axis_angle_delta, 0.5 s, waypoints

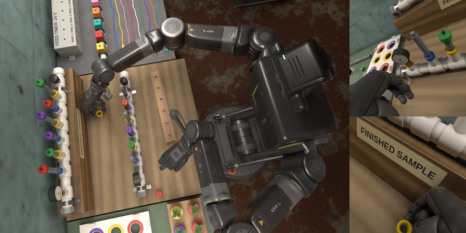R 731 -160 15, -8 28 -96, 97 25 0, 15, tips 16 26 125, 15 68 125, 6 43 75, -10 40 66, -21 39 60. L 456 101 111, 0 0 -100, -86 -50 0, 40, tips 15 -19 124, 24 -74 125, 6 -75 126, -10 -40 66, -21 -39 59. Base. Camera 464 193 991, -6 -27 -96, -98 19 0

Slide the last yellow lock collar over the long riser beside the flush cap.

right position: -0.1 -0.1 1.7; rotation: 0.04 0.20 -0.98 0.5; gripper: 0.0; thumb: 0.0 1.0 -0.2; index: 0.1 -0.8 -0.2; middle: 0.0 0.0 -0.3; ring: 0.0 0.0 -0.2; little: 0.1 0.0 -0.3
left position: 0.1 0.0 0.0; gripper: 4.0; thumb: 0.0 0.0 0.0; index: 0.0 0.0 0.0; middle: 0.0 0.0 0.0; ring: 0.0 0.0 0.0; little: 0.0 0.0 0.0
base: 0.0 0.0 0.0
